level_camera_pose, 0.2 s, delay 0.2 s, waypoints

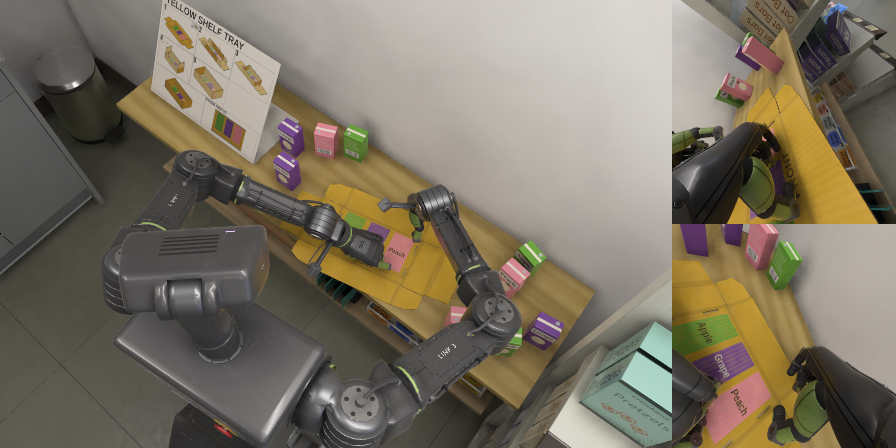R 173 1260 662, -1 97 -25, 0 25 97, 29, tips 16 17 107, 16 77 107, 6 44 75, -10 41 66, -22 39 60. L 60 1317 599, 10 97 24, -93 0 38, 30, tips 15 -16 107, 16 -78 107, 6 -44 75, -10 -40 66, -21 -39 59. Base. Camera 2116, -1 88 47, 100 1 0
R543815415499597475500525597029t500500500i500500500m500500500r500500500l500500500 L515829400510597524407500538030t500500500i500500500m500500500r500500500l500500500 B500500500

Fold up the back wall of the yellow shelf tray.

R543819429495595469512532594029t500500501i500499500r500499501 L513834400505597525407496537034t502500500i499495506l500500501
